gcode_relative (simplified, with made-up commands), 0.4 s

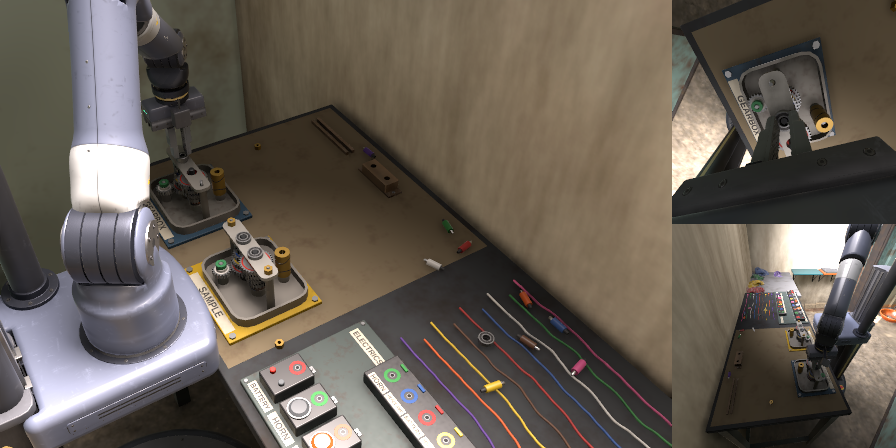R 294 371 128, 0 0 -100, 100 0 0, 15. Base. Camera -48 -752 939, 40 63 -67, 85 -53 1

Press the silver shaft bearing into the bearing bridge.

G91 G1 X-0.7 Y-3.8 Z-2.8 A0.1 B-0.2 C0.0 S37.3
